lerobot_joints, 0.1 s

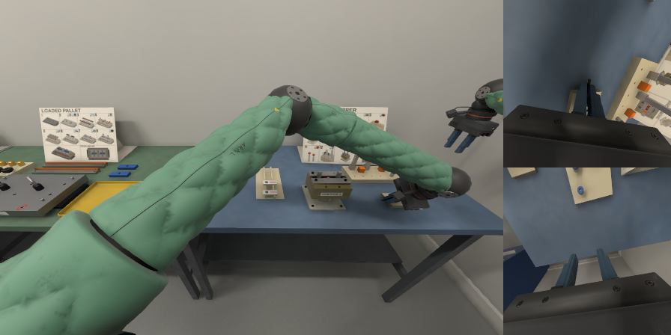R joints 97 53 -89 58 -90 97 82, 931 -659 183, 0 0 -100, 98 21 0, 36. L joints 104 -19 -113 75 81 -78 -159, 725 -407 31, 47 16 -87, 84 20 50, 4. Torso joints 600. Base. Camera 151 9 525, 79 19 -58, 23 -97 -1
{"right_j1.pos": 96.6, "right_j2.pos": 53.2, "right_j3.pos": -88.7, "right_j4.pos": 58.0, "right_j5.pos": -90.5, "right_j6.pos": 97.2, "right_j7.pos": 82.4, "right_grip.pos": 33, "left_j1.pos": 103.5, "left_j2.pos": -19.2, "left_j3.pos": -113.5, "left_j4.pos": 75.2, "left_j5.pos": 80.9, "left_j6.pos": -77.7, "left_j7.pos": -158.8, "left_grip.pos": 4, "t1.pos": 600.2, "forward.pos": 0.0, "left.pos": 0.0, "turn_left.pos": 0.0}

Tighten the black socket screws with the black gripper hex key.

{"right_j1.pos": 96.6, "right_j2.pos": 53.4, "right_j3.pos": -88.7, "right_j4.pos": 58.1, "right_j5.pos": -90.5, "right_j6.pos": 97.2, "right_j7.pos": 82.4, "right_grip.pos": 33, "left_j1.pos": 102.9, "left_j2.pos": -19.4, "left_j3.pos": -113.8, "left_j4.pos": 75.1, "left_j5.pos": 80.2, "left_j6.pos": -77.6, "left_j7.pos": -158.2, "left_grip.pos": 0, "t1.pos": 601.0, "forward.pos": 0.0, "left.pos": -0.2, "turn_left.pos": 0.0}
